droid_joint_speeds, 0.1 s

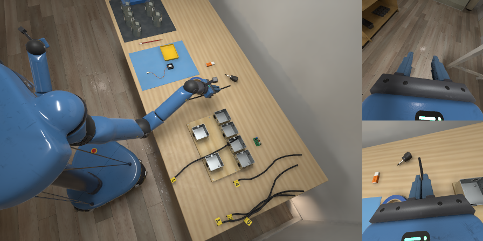R joints 20 28 85 -13 -59 -165, 711 -494 112, 69 -46 -56, -56 -83 -1, 7. L joints 29 -5 141 -29 -87 -156, 378 506 162, 35 74 -57, 91 -42 0, 48. Torso joints 586. Base. Camera 35 -594 1048, 38 17 -91, 52 -85 6

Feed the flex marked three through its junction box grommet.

[-0.05, -0.12, 0.80, 0.04, -0.70, 0.01, 1.00, 0.00, 0.00, 0.00, 0.00, 0.00, 0.00, 0.49, 0.000, 0.000, 0.000, 0.00]
